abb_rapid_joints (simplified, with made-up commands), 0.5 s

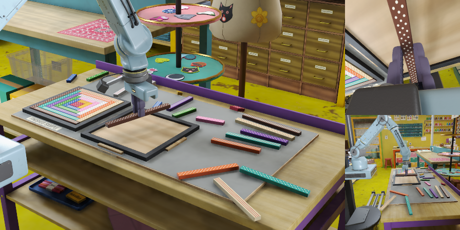R joints 20 43 3 111 -10 28 -5, 523 -145 789, 3 0 -100, -29 -96 -1, 15. Torso joints 476. Base. Camera -442 -1006 1352, 72 55 -41, 61 -80 -1
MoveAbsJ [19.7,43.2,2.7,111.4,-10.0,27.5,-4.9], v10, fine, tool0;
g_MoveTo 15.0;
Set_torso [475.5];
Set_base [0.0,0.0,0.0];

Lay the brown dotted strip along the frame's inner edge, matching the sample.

MoveAbsJ [12.6,43.3,5.1,116.4,-13.1,21.2,-6.7], v200, fine, tool0;
g_MoveTo 0.0;
